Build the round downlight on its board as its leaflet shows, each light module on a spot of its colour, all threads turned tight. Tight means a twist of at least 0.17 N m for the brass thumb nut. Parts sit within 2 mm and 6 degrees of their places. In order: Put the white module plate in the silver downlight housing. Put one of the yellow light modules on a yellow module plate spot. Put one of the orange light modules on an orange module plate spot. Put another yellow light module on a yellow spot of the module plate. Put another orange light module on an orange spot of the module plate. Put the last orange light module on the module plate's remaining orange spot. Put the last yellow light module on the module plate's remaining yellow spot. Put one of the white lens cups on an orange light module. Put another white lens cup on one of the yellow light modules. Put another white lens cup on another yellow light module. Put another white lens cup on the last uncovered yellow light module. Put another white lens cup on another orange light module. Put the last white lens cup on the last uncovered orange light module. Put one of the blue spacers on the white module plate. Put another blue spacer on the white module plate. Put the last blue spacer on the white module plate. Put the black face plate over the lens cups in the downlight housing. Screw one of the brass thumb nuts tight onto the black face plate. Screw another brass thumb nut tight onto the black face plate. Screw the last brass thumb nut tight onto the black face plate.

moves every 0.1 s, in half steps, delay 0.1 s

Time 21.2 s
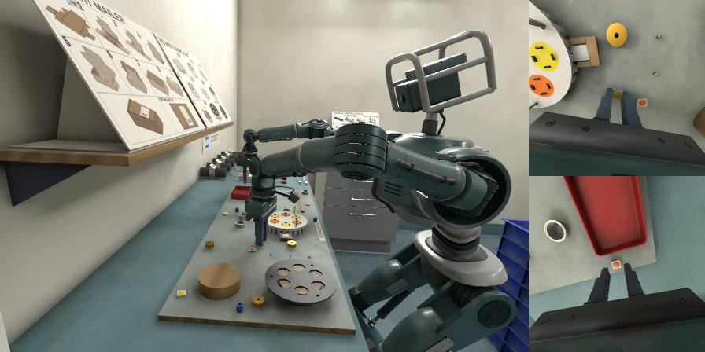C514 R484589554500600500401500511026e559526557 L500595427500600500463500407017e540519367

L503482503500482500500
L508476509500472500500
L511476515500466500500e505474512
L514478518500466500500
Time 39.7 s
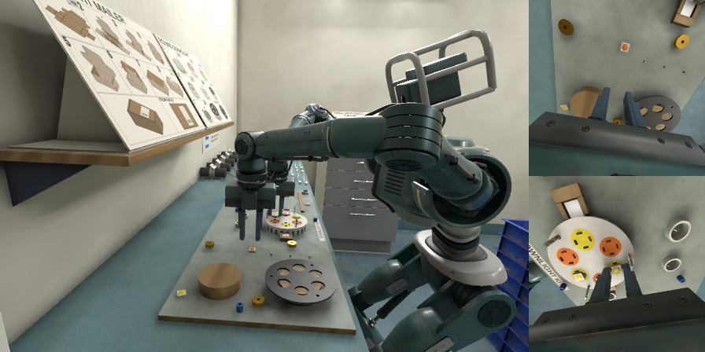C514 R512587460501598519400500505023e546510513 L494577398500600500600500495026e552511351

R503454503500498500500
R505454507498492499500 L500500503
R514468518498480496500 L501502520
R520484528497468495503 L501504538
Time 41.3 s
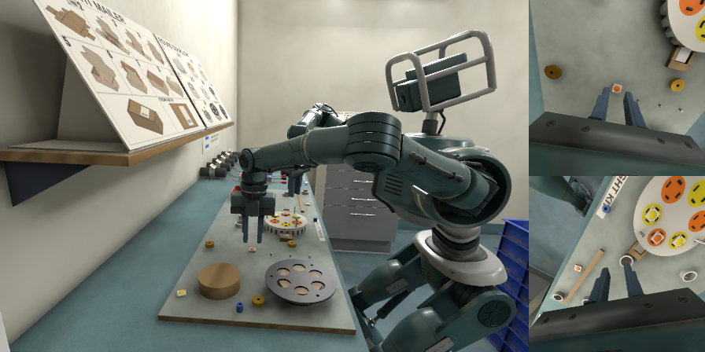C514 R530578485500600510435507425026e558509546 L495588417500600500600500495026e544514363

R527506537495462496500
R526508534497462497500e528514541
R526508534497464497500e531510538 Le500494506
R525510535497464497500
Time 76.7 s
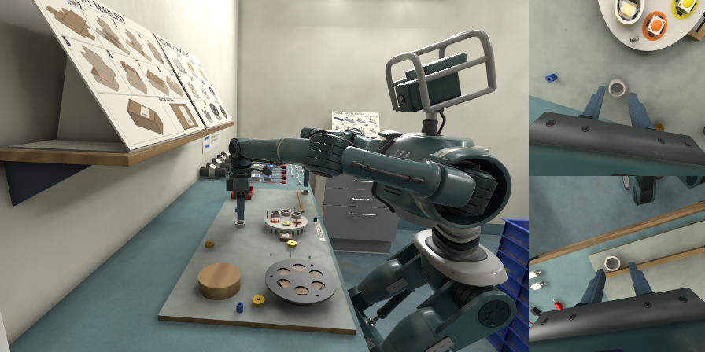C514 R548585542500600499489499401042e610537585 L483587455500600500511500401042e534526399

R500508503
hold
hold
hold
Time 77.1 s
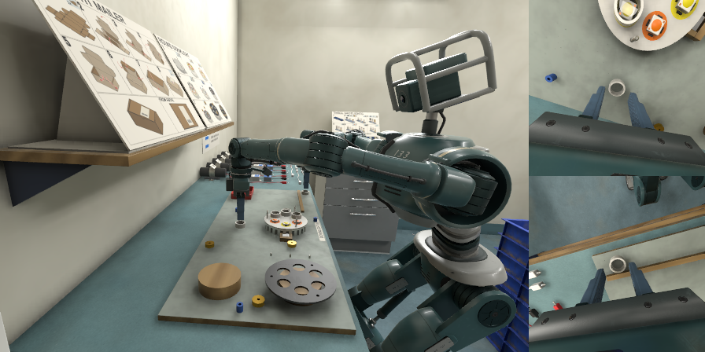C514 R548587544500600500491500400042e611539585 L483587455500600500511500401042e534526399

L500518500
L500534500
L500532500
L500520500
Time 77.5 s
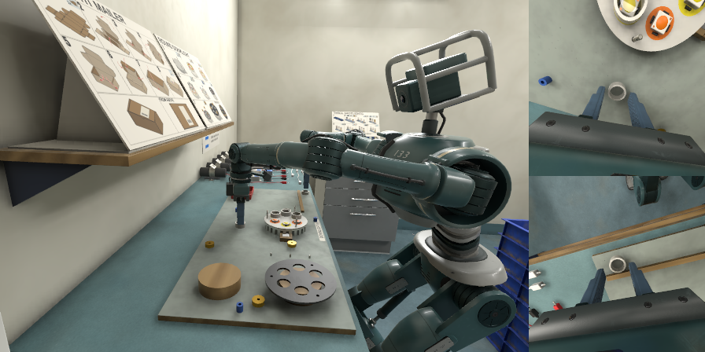C514 R548587544500600500491500400042e611538585 L483591455500600500511500401042e534528399

L500514500
L498510499
hold
hold
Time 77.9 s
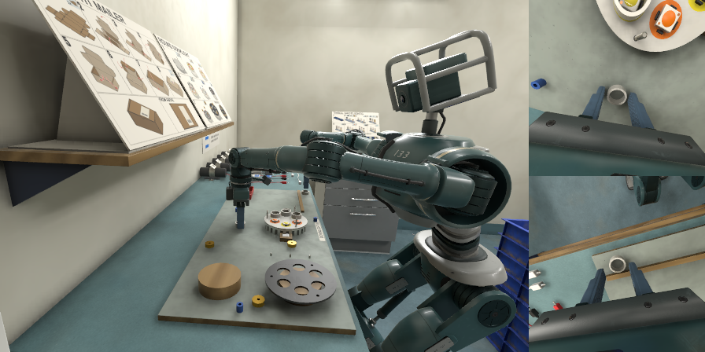C514 R548587544500600500491500400042e611538585 L483594455500600500511500401042e533530399

hold
L500500500500500500485
hold
hold
hold
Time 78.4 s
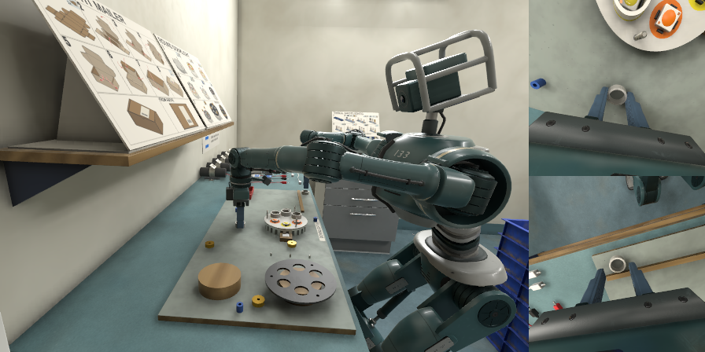C514 R548587544500600500491500400042e611538585 L483594454500600500511500401031e533530399

L502492501
L503476500
L513458498
L529446494
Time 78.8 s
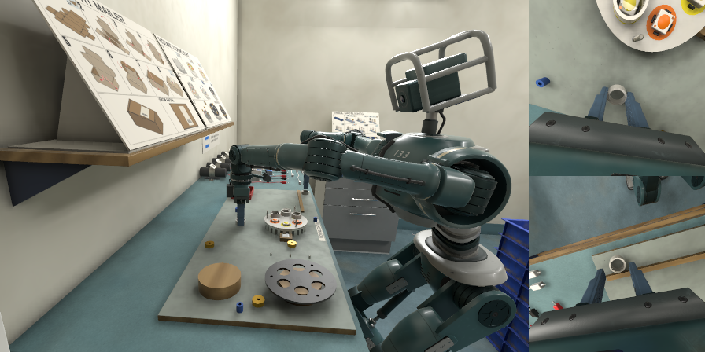C514 R548587544500600500491500400042e611538585 L484591454500600500511500401031e533529399

L552442487
L571446483e516446442
L585458479
L592472477
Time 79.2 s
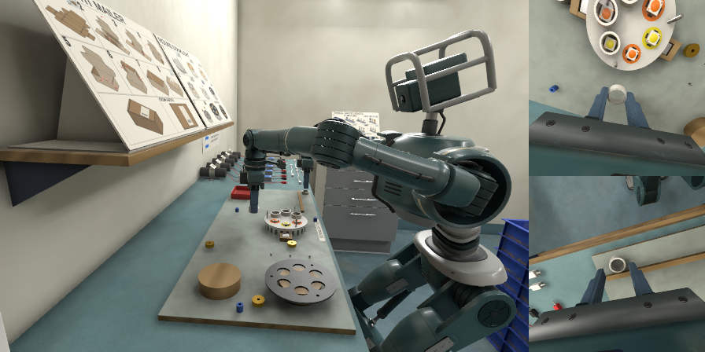C514 R548587544500600500491500400042e611538585 L496579451499600500511500401031e536519389

L592486477
L582498479
L564512484
L543526490e506496481
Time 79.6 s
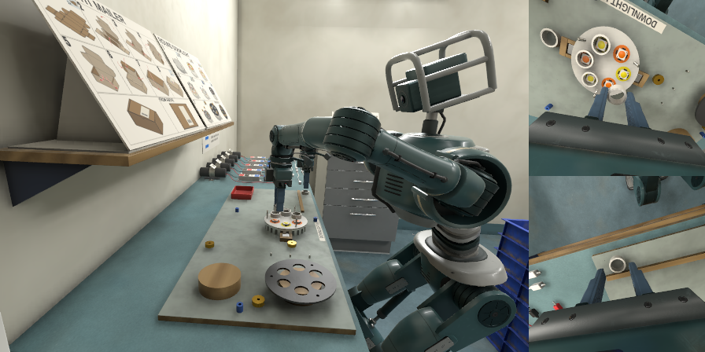C514 R548587544500600500491500400042e611538585 L515577447499600500511500401031e540513377

L524532494
L510530498
L501526498
L500516500
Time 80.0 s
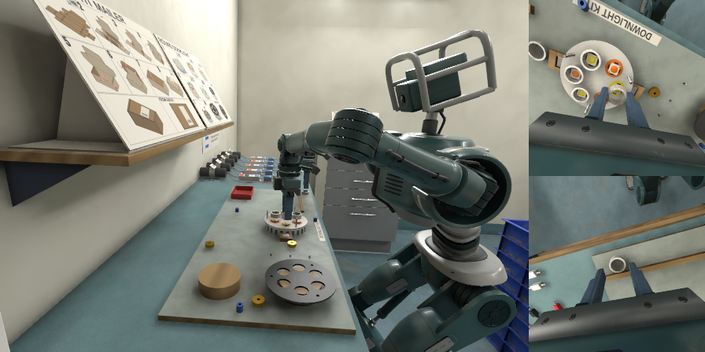C514 R548587544500600500491500400042e611538585 L520583445500600500511500401031e540513375

L500508500
hold
hold
hold
R500516500 L500504500500498500500
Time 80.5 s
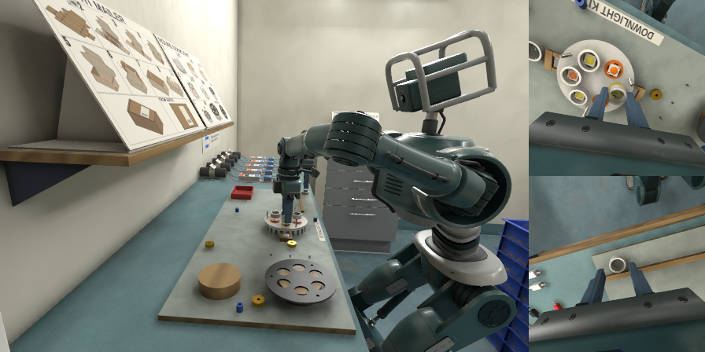C514 R548587544500600500491500400042e611538585 L519585445500600500511500401031e539514375

R498532499 L500510500
R498532499 L500512500
R498520499502500501500 L500510500
R500512500 L500508500
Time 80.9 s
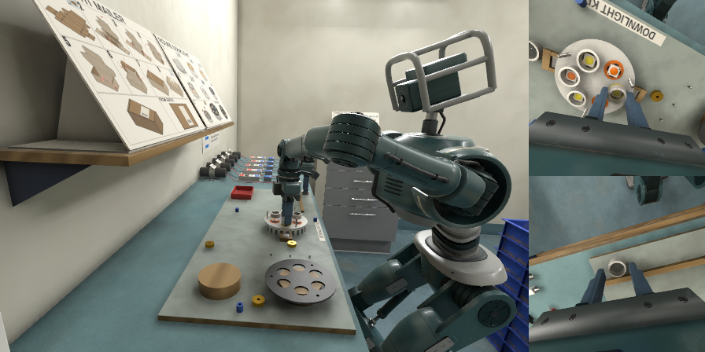C514 R548593544500600500490500400042e611539585 L519586445500600500512500401031e539515375

R500510500 L500508500
hold
hold
hold
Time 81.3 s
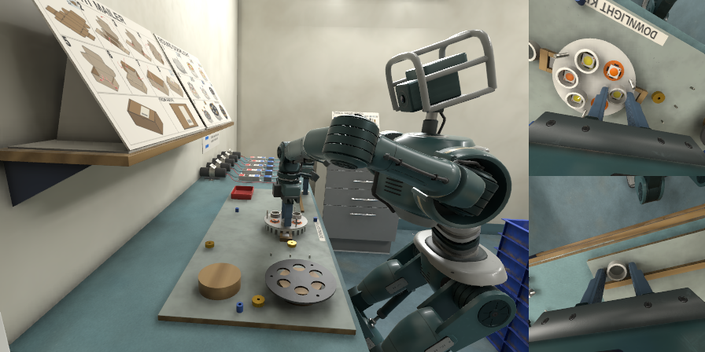C514 R548594544500600500490500400042e611539585 L519588445500600500512500401031e539516375

L500500500
R500500500500500500485 L500498500500500500510
L500498500500500500508
hold
hold
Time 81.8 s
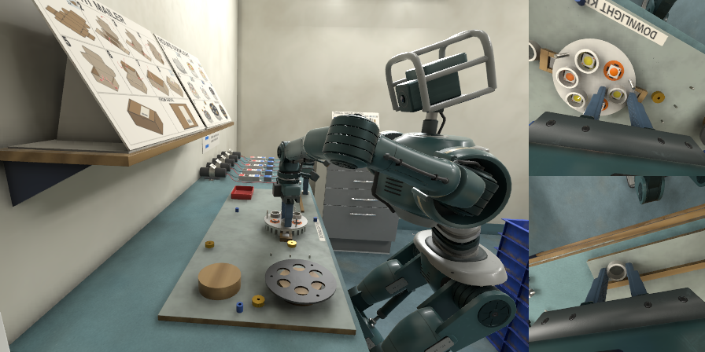C514 R548594544500600500490500400032e611539585 L519587445500600500512500401039e539516375

R500498500 L500498500
R500486497500498500500 L500482500
R498470493500494500500 L500466500
R494462473500490500500 L498454499
R490462451500484500500 L496450489
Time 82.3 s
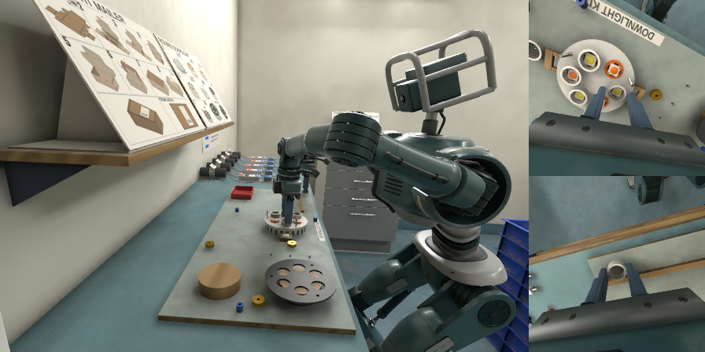C514 R548591543500600500492500400032e610539585 L519584445500600500512500401039e540514374

R484466427500478500500e440454487 L488464465500498500500
R480470413500476500500 L480484440500496500484
R478472404500474500500 L472496417e523502438
R479478399498472499500 L467498404500496500500e528506432
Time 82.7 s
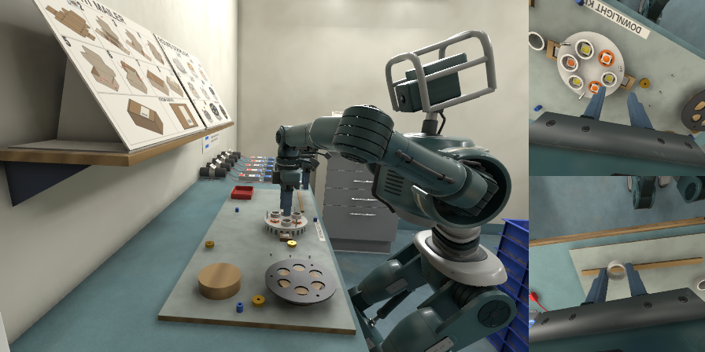C514 R544583526500600501510501400032e593527580 L516576436500600500514500401035e544512364

R478482398498472499500 L465500400500496500500e531510431
R478486398499474502500 L465504397500496500500
R478488398499472502500 L465506397498496499500
R478488398499472502500e422468429 L465508397498494499500
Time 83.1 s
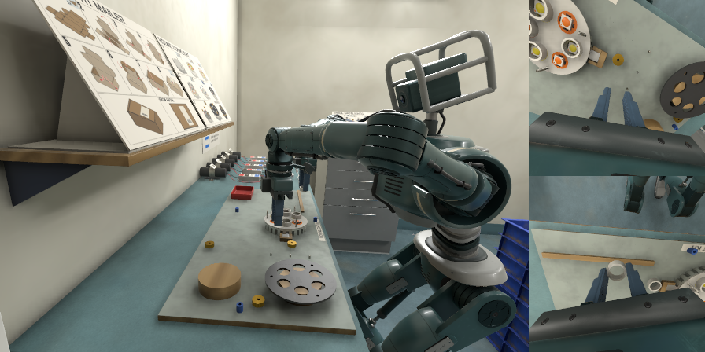C514 R540579506500600501528501404032e578519571 L509576417500600501516501401023e549514353

R478490398498474499500e427470423 L466508399
R479492399498474499500e432478419 L466510399499496502500
R478494398499472502500e438484416 L466512399499494502500
R476494400499472502500e443490413 L465512400
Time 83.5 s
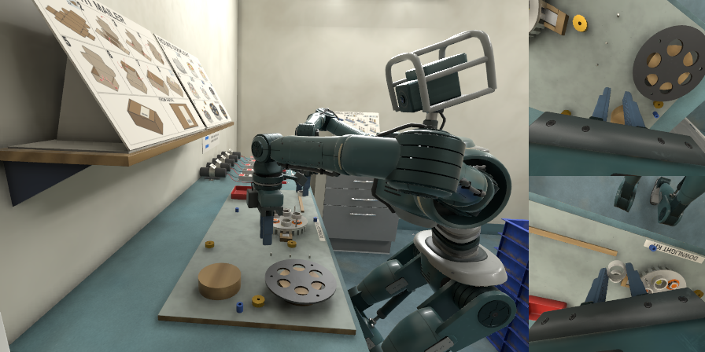C514 R536577484501600500547500412032e561513554 L502578395500600500520500402023e556519342

R478498401500474500500e449496410 L467516402498496499500
R478500401499474502500e457500409 L468518403498496499500
R481502409499476502500e466504417 L472520414500496500500
R484504425499480502500e474508429 L477522432500496500500
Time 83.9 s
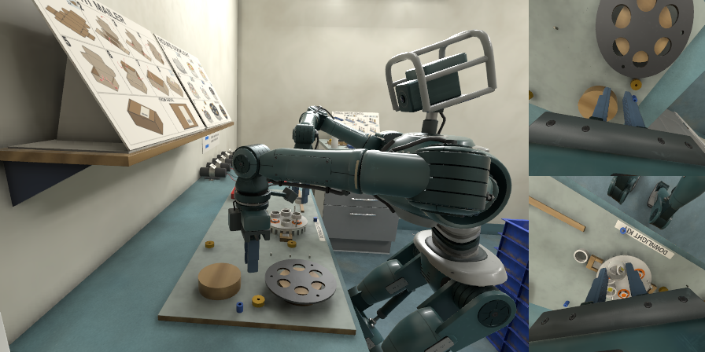C514 R531577462500600500564500423032e550512534 L494581373500600500523500403023e560523336

R488516447500484500500e481512452 L484522454
R492528469500490500500e487516470 L490522472499498502500
R498532487e492514488 L495516488
R498530499
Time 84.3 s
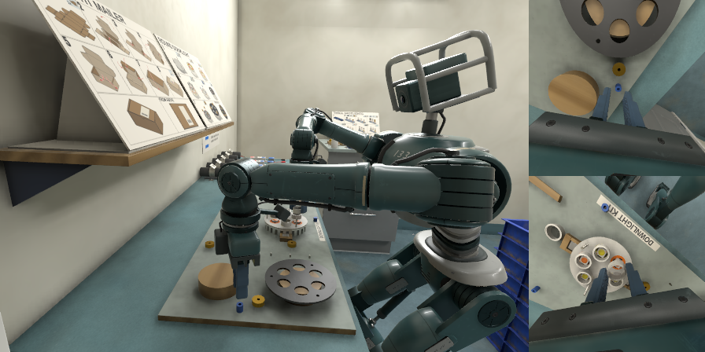C514 R528580449500600500573500432032e545514522 L491586362500600500525500403023e561526335

R500520500 L499502502
R500510500
hold
hold
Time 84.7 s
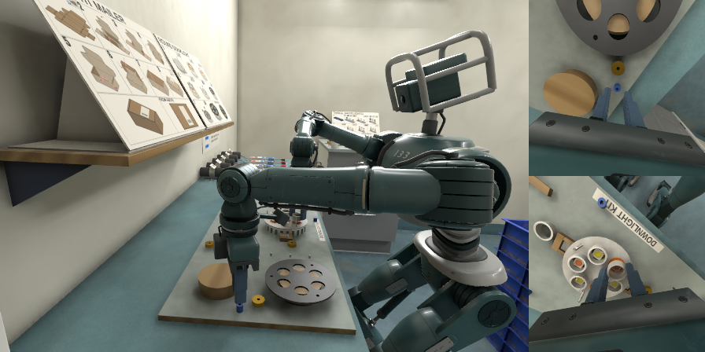C514 R528585449500600500573500432032e545516521 L490587361500600500525500403023e561527335

hold
hold
R500506500
R500512500500498500500
R500514500
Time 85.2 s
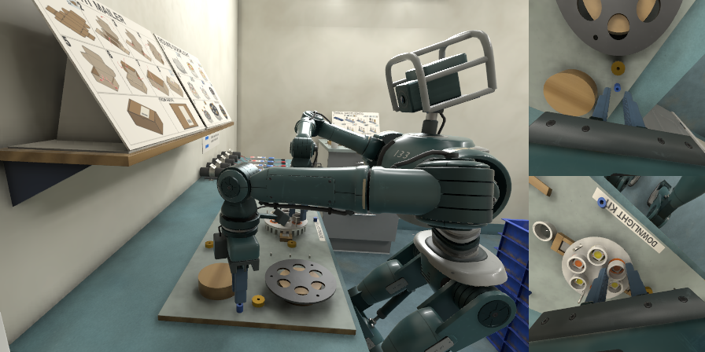C514 R528586449500600500573500432032e544517521 L490587361500600500525500403023e561527335

R500510500
R500508500
R500508500
hold
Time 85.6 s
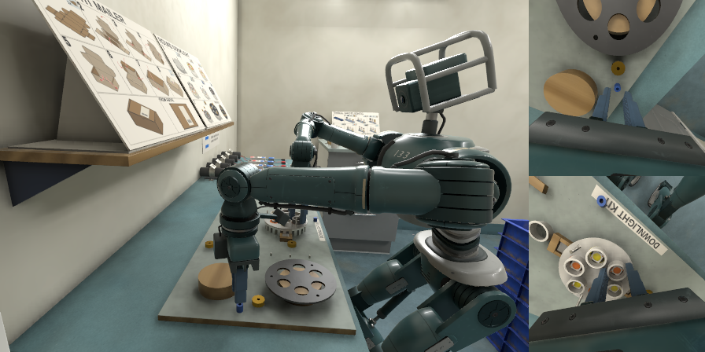C514 R528588449500600500574500432032e544518521 L490587361500600500525500403023e561526335

hold
R500502500
R500498500500500500510
R500498500500500500507
hold
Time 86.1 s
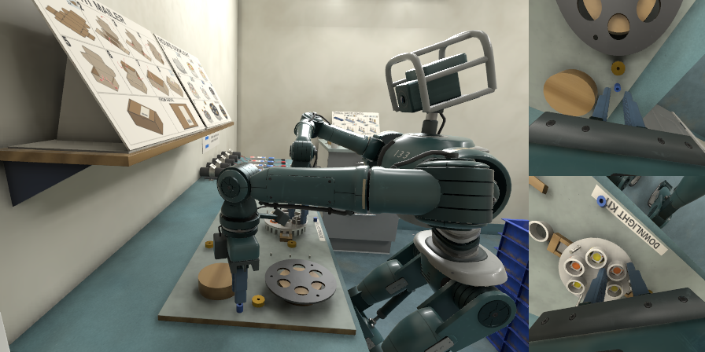C514 R528588449500600500574500432040e544518521 L490587361500600500525500403023e561527335

hold
R500498500
R500482500
R500466500500502500500
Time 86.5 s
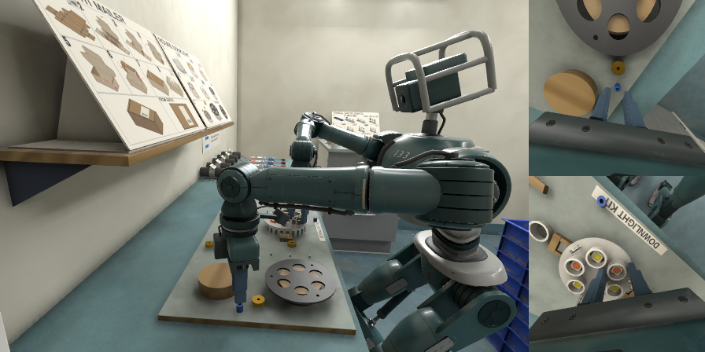C514 R528587449500600500574500432039e544518521 L490587361500600500525500403023e561527335

R499460502500508500500
R499460504500514500500
R498470511500524500500
R497484519500532500503
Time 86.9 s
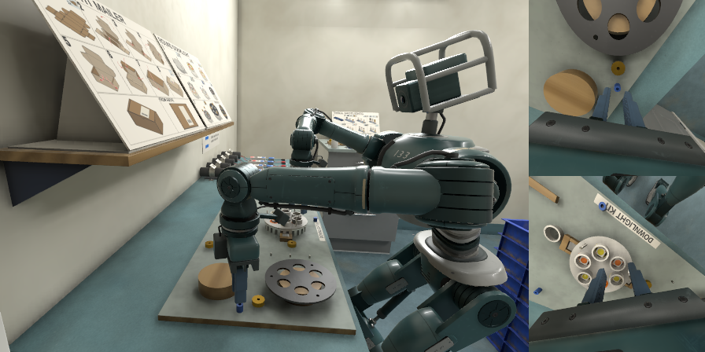C514 R528578450500600500568500427039e546514522 L490587361500600500525500403023e561526335

R496492523500536500500e511484521
R497496524500538500500e511484521
R497498524500538500500e510490522
R496498526500536500500e510492522
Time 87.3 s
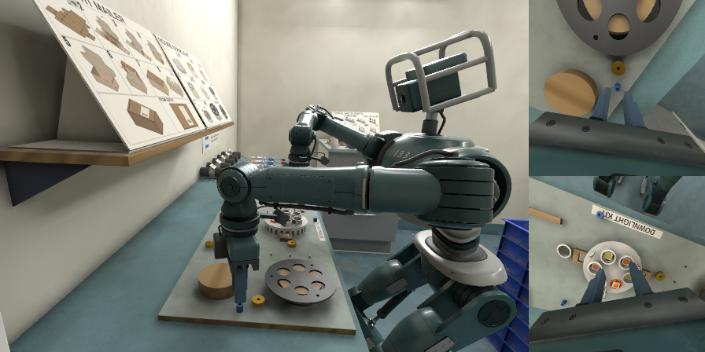C514 R528577455500600500545500411042e548511526 L490587361500600500525500403023e561526335

R496498526500536500500e511492521
R496500526500536500500e510494519
R497502524500536500500e510494519
R497502524500536500500e510494519
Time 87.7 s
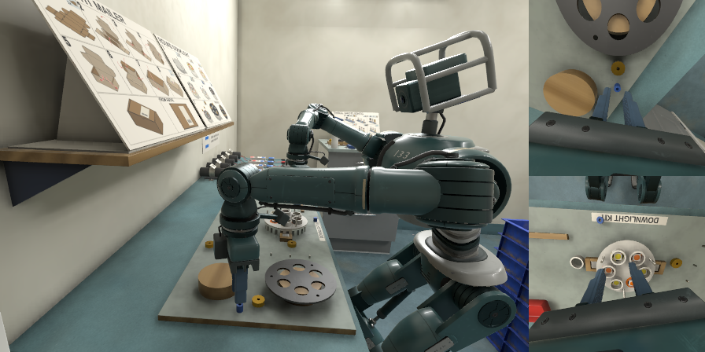C514 R526577461500600500516500401042e550509531 L490587361500600500525500403023e561526335

R496502526500536500500e510494519
R496502526500536500500
R497502524500536500500
R495502524500536500500
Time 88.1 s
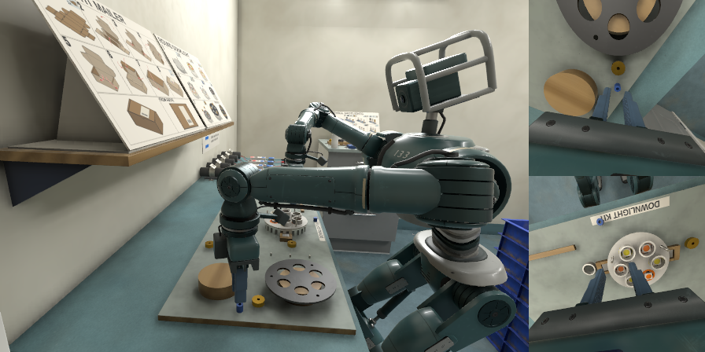C514 R526577466500600500492500400042e552508534 L490587361500600500525500403023e561526335

R495504524500538500500
R496504526500538500500
R497504524500536500500
R497506524500536500500e512492513
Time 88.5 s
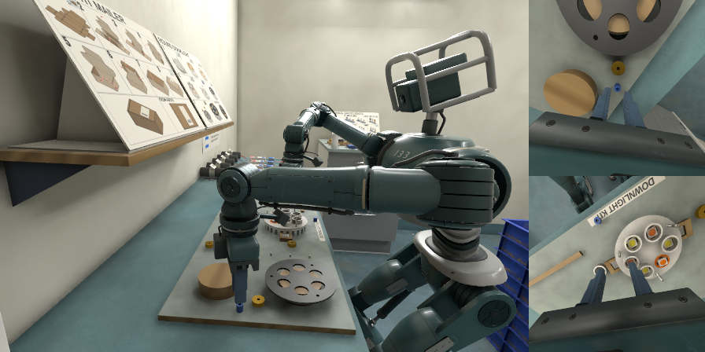C514 R525578471500600500464500407042e554508538 L490587361500600500525500403023e561526335

R496506526500536500500
R496506523500536500500
R497508524500536500500
R497508524500536500500
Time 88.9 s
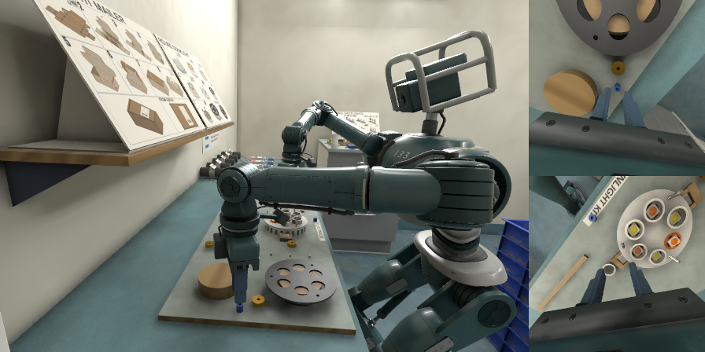C514 R524579476500600500440500420042e556507542 L490587361500600500525500403023e561527335

R496508523500536500500
R496510523500536500500
R497514521500536500500e508496509
R496514520500536500500e508494507
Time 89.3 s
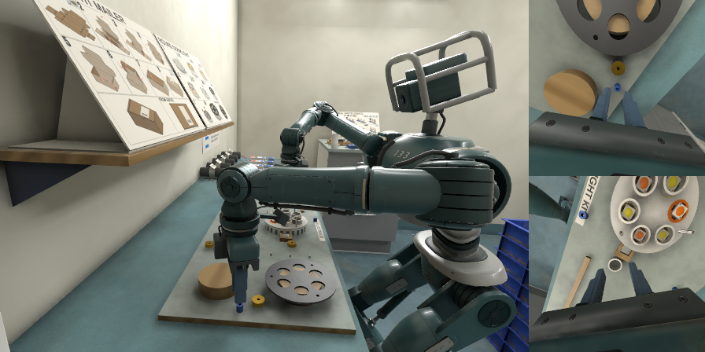C514 R523582481500600500420500440042e558507545 L490587361500600500525500403023e561526335

R497516519500536500500
R498518514500536500500
R499516510502530501500
R499514504500520500500
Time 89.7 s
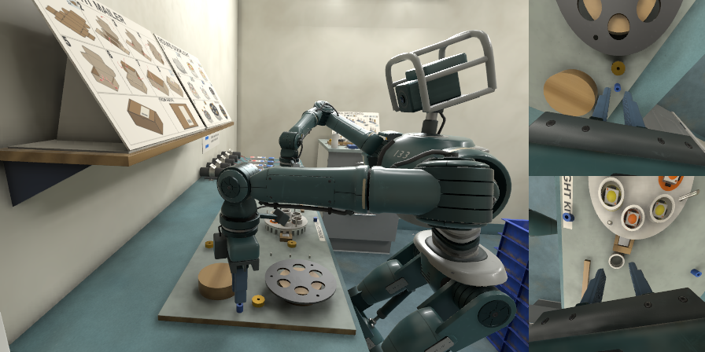C514 R523585485500600500407500464042e559507546 L490587361500600500525500403023e561526335

R500510500500510500500
R500508500
hold
hold
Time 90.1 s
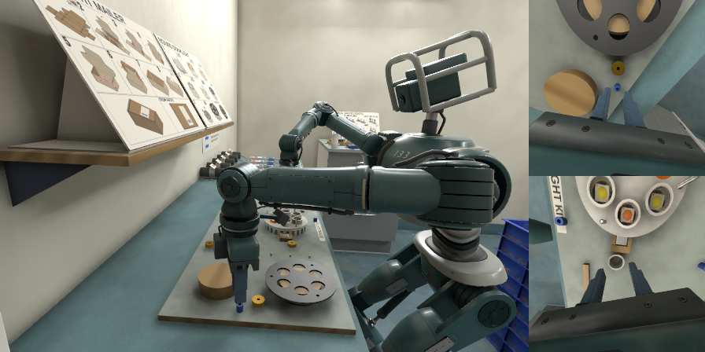C514 R523587485500600500405500470042e559507546 L490587361500600500525500403023e561526335

hold
R501518498
R500534497
R500532497
R500520500
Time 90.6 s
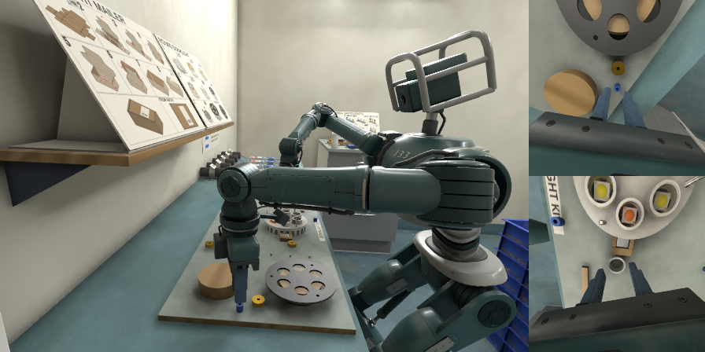C514 R523591485500600500405500470042e558509546 L490587361500600500525500403023e561526335

R500512500
R500508500
R500506500
R500502500
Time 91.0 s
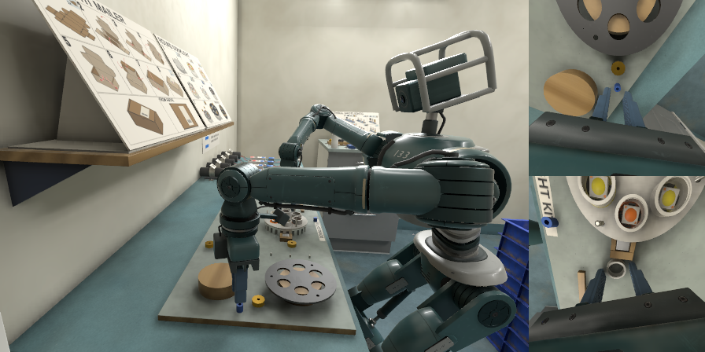C514 R523594485500600500405500470042e557510546 L490587361500600500525500403023e561526335

hold
hold
R500500500500500500485
hold
hold
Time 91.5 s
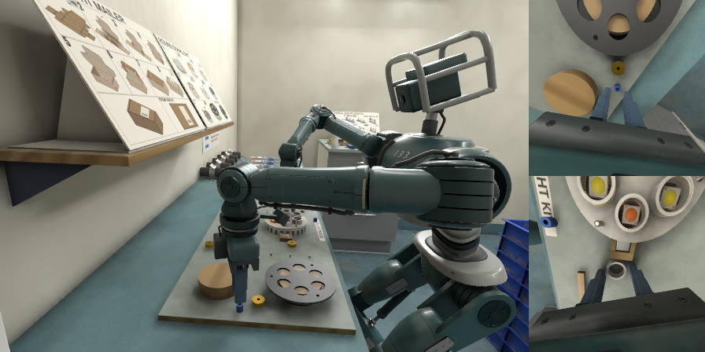C514 R523594485500600500405500470040e557511546 L490587361500600500525500403023e561526335

hold
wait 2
R500490500
R500474500
R498458493
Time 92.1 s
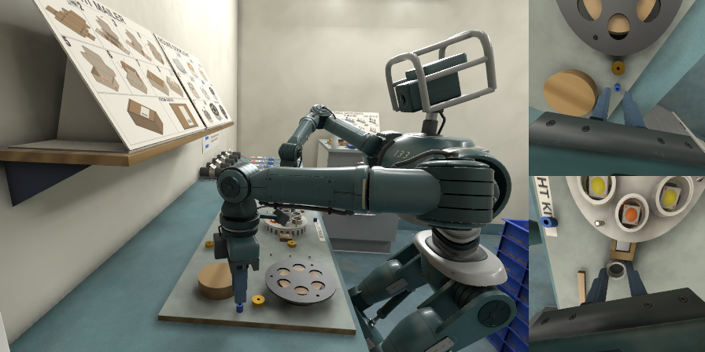C514 R523593485500600500405500470032e557510546 L490587361500600500525500403023e561526335

R493450481500496500500e505476486
R486450458500492500500e493476465
R476452434500490500500e478482443
R470460416500488500500e468490427
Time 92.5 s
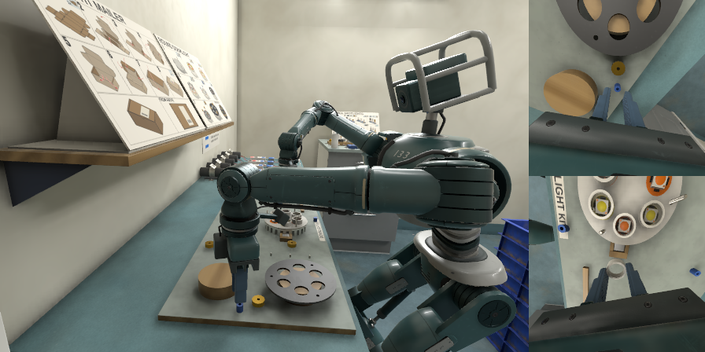C514 R521584480500600500406500467032e557506542 L490587361500600500525500403023e561527335

R467470404500486500500e466498414
R467482407500488500500e469504414
R469492417499490502500
R476506436499492502500
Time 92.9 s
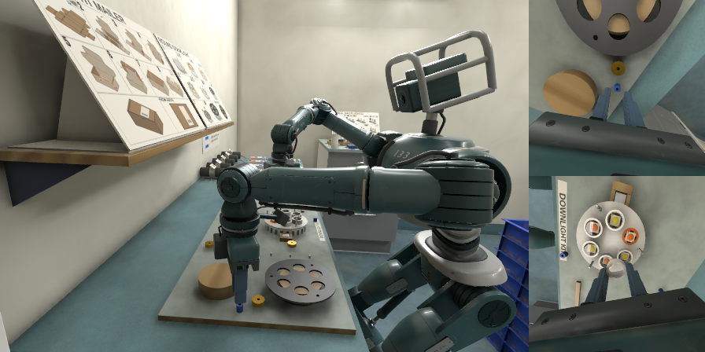C514 R514577461501600501409501458032e550505524 L490587361500600500525500403023e561526335

R484522457
R493532478500498500500
R498532493
R498526499
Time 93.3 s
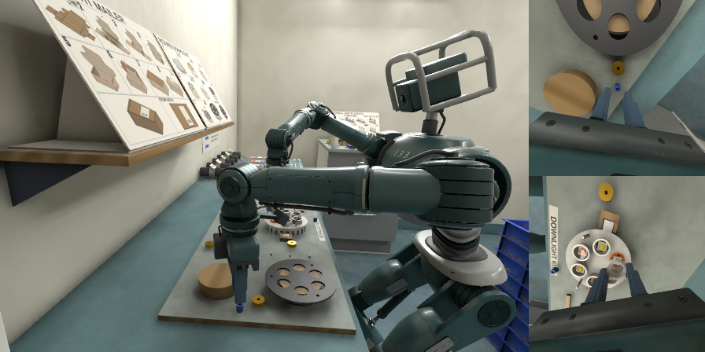C514 R511581451500600500411501455032e547509515 L490587361500600500525500403023e561526335

R500516500
R500508500
hold
hold
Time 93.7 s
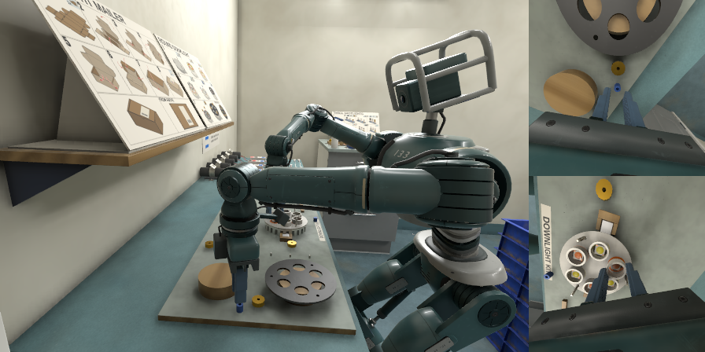C514 R511585450500600500411500455032e546511514 L490587361500600500525500403023e561526335

hold
R500506500499498502500 L498516499
R500512500 L496532499
R502512501 L496536499
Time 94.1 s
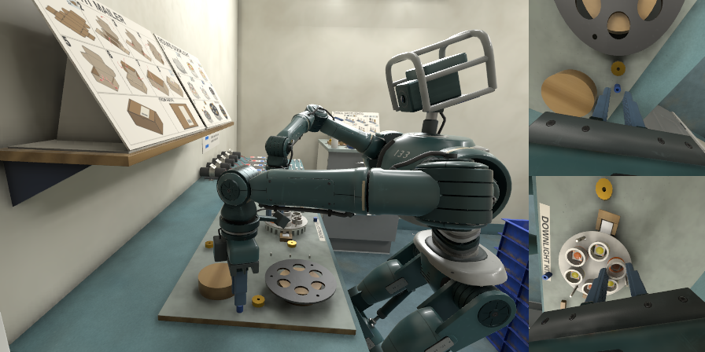C514 R511585450500600500411500454032e546511514 L490589361500600500525500403023e560527335

R500510500 L498530499
R500508500 L500520500
R500508500 L500514500
hold
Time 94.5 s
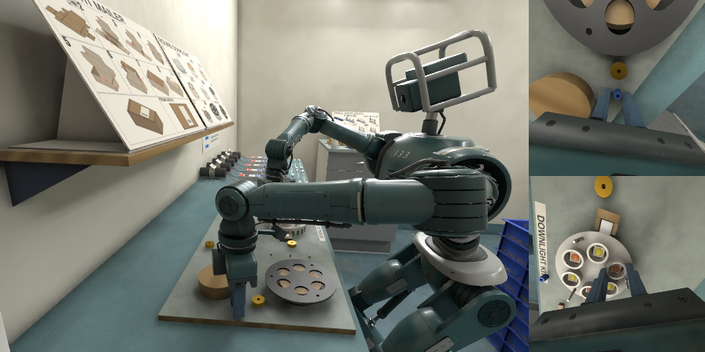C514 R511588450500600500411500454032e545512515 L490595361500600500525500403023e560529335

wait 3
R500500500 L500500500
R500498500501500498510 L500496500500500500486
R500498500500500500507
hold
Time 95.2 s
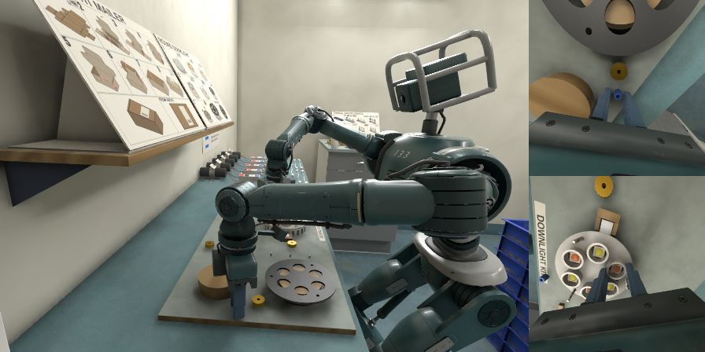C514 R511588451500600500411500454032e545512514 L490595361500600500525500403018e560529335

hold
hold
L498500499500500500497
R500498500 L500498500500500500497
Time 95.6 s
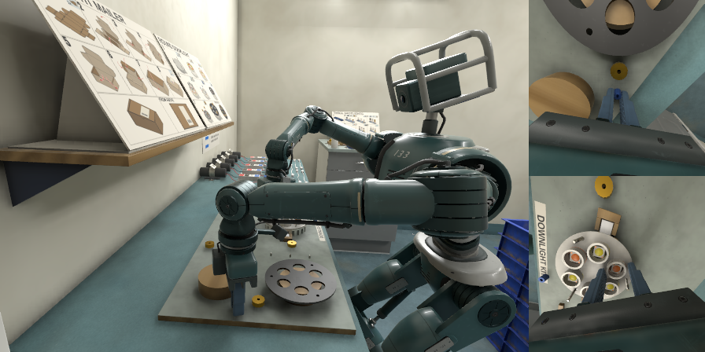C514 R511588450500600500411500454039e545512515 L490595361500600500525500403012e560529335

R500484500 L502484504500502500497
R500468500 L502468513500502500497
R497456503 L504458532500504500497
R494454510501498498500 L508454555500506500497
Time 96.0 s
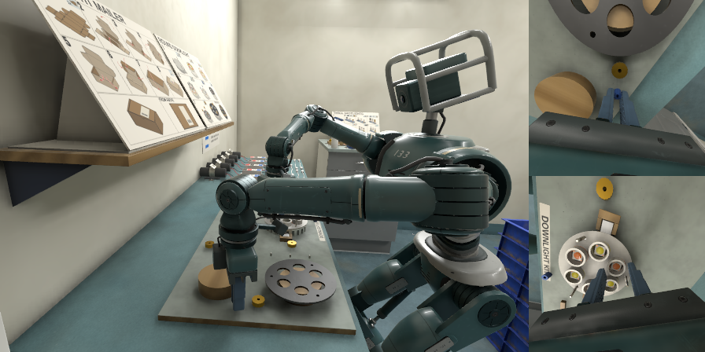C514 R511584450500600500411499454039e546511515 L490591362500600500525500403012e560528335

R485464529501496498500 L511456576500508500497e487472521
R472478550500492500484e508492531 L513462591500510500497e479470530
R462488571500490500500 L512470598498510499497
R454490582500490500500 L514476600500508500497
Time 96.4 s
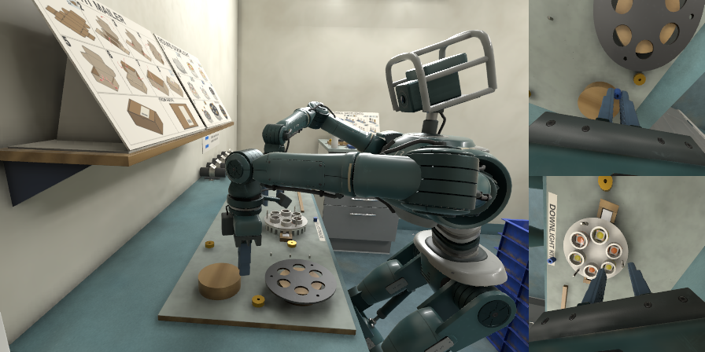C514 R507576456500600500413500451038e548508519 L492582378499600500519500402012e557523339

R451494590500488500500 L515480601501508498497
R451496590500488500500 L517482600501508498497
R451496590500488500500 L515486601500510500497e471480552
R451498590502488501500 L515488601500510500497e471478557
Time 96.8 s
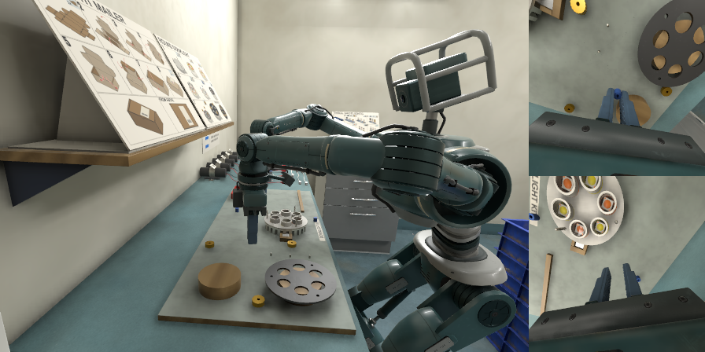C514 R497575475500600500417500444023e549511529 L495577399500600500512500401012e550519348

R452502588502488501500 L515488601500508500497
R452502585500490500500 L512490601502508501497
R458506575501490498500 L514494603503510500497
R466508563503492500500 L515494601501510498497
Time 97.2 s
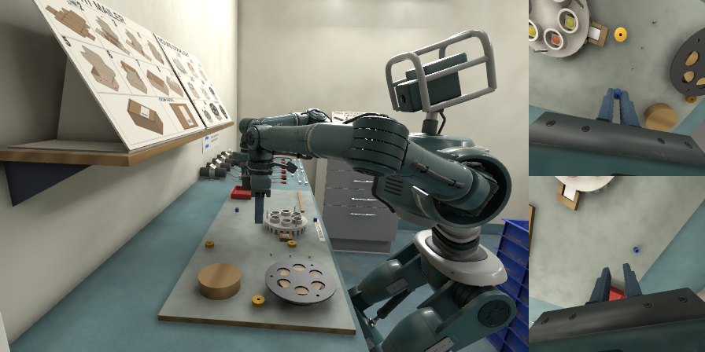C514 R486575494500600499423500437023e549515536 L499575422500600499506499400012e544515362

R475510544502494501500 L515496598500508500497e479490575
R483510528500496500500 L514500597502508501497e484492576
R492508515 L513502586502508501497
L510506570500506500497
